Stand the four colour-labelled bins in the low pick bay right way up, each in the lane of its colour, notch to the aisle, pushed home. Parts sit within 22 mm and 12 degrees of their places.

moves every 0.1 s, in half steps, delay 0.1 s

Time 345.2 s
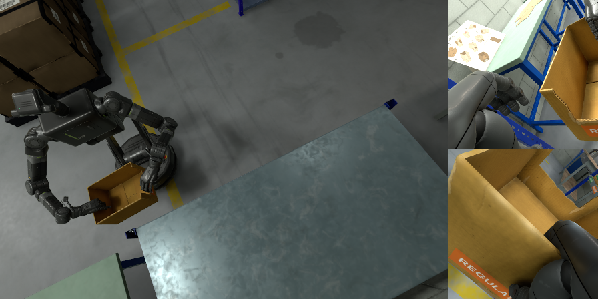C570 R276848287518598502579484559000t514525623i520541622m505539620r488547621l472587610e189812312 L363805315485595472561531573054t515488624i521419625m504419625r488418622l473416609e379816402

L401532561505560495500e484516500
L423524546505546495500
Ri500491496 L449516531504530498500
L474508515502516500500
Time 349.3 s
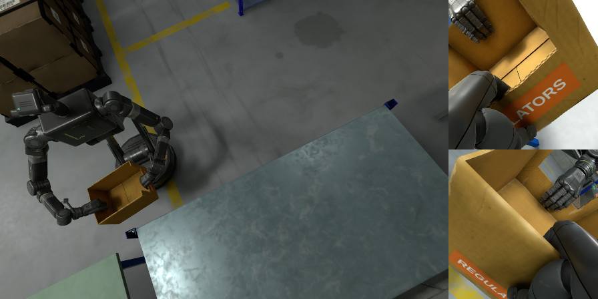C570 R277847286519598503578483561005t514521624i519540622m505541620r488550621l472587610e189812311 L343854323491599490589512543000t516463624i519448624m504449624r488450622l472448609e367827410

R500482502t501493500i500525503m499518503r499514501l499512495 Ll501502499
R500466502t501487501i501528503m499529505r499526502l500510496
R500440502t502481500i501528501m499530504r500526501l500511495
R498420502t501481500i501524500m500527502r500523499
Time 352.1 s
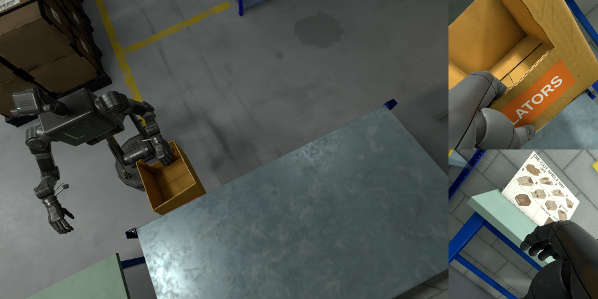C570 R259807258521586453547449428072t515503625i521590626m504590625r487591622l472595607e188827333 L379829346523587457471549582000t515462623i518447625m504450624r488452621l473449609e327836445

Rl500497501
Rl500499501
L501498496498502498500i499517492l500501500
R502502498
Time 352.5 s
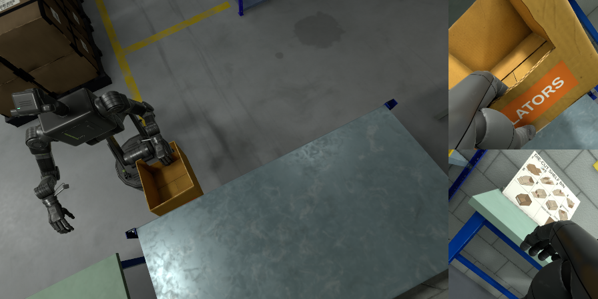C570 R259807258521586453547449428072t515503625i521590626m504590625r487591622l472593608e188827333 L379829346523587456472549582000t516463624i521448625m504450625r488451621l473449609e328836445

L502498498498500498500
L500498498
hold
hold
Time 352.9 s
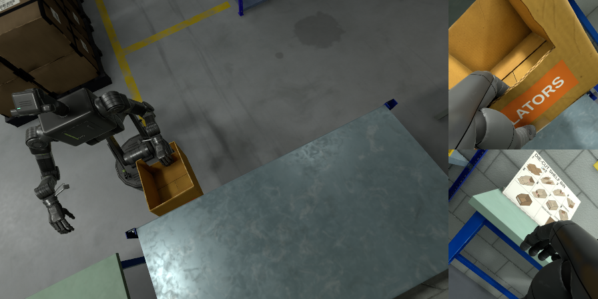C570 R259808258521586453547449428072t515503625i521590626m504590625r487591622l472593608e188827333 L379829345523587456472549582000t516463624i523448625m504450625r488451622l473449609e328836445

B500501500
B500506500
B500513500
Li497516492l501502499 B500520500
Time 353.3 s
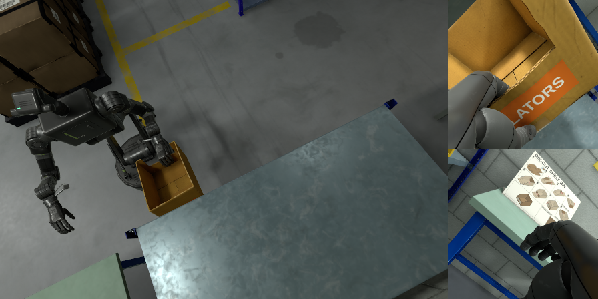C570 R261808259521586454547449428072t515503625i521590626m504590625r487591622l472593608e190827334 L381829346524587456472549583000t516463624i523448625m504450625r488451622l473449609e330836446

B500527500
B500534500
B500541500
B500546500
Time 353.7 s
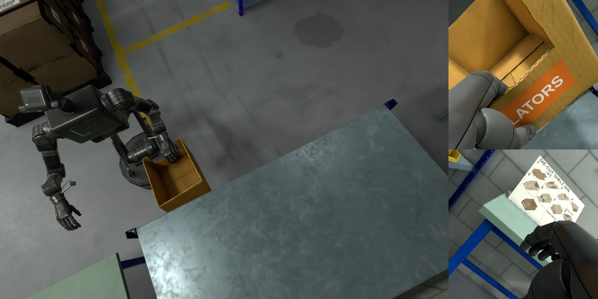C570 R272808264521586453547449428072t515503625i521590626m504590625r487591622l472593608e203827341 L392829351524587456472549582000t516463624i521448625m504450624r488451621l473450609e343836452

B500550500
B500556501
B499560501
B499564500
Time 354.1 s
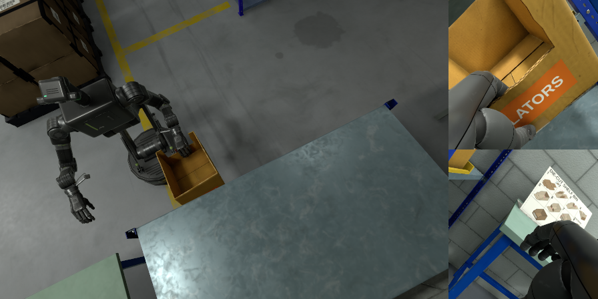C570 R296808276521586454547449428072t515503625i521590626m504590625r487591622l472593608e224827351 L416829363524587457472549582000t516463624i521448625m504450624r488451621l473450609e364836463

B500566500
B500568500
B500569500
B500571500
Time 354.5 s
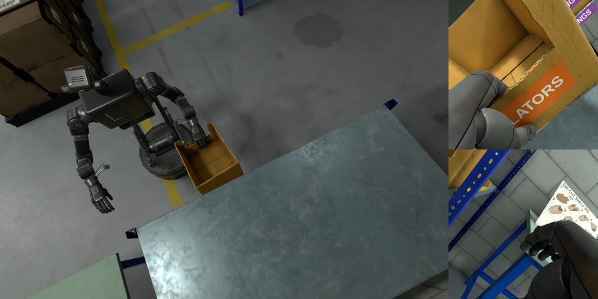C570 R319808287521586453547450428072t515503625i521590626m504590625r487591622l472593608e251827364 L439829375523587456472549582000t516463624i521448625m504450624r488451621l473450609e390836476

Lt500470486i499517492m501508496 B500572501
B500571501
B500569500
B500566500
